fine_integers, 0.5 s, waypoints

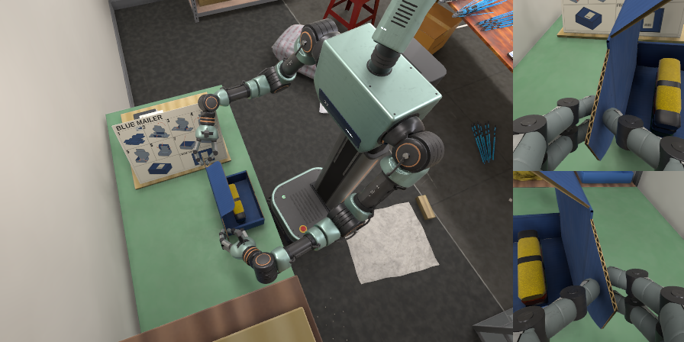R 549 -208 961, 45 68 -57, 89 -42 19, 2, tips 0 -7 146, 12 12 146, -12 12 147. L 599 99 961, 22 -79 -58, -97 -13 -20, 2, tips 0 12 145, 12 -7 147, -12 -7 147. Base. Camera 641 365 2038, -22 -37 -90, -88 47 2
54936,-20840,96142,-20610,-14534,-12220,230,0,-741,14556,1152,1230,14618,-1152,1167,14665,59937,9858,96120,17534,-17022,10940,216,0,1219,14519,1151,-685,14719,-1152,-727,14691,0,0,0

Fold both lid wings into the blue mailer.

52731,-19661,96142,-22963,-11152,-12646,0,0,-49,14261,1152,769,14485,-1152,476,14461,57466,9479,96120,20300,-14079,11439,0,0,272,14180,1151,146,14376,-1152,128,14343,-5,-5,-7
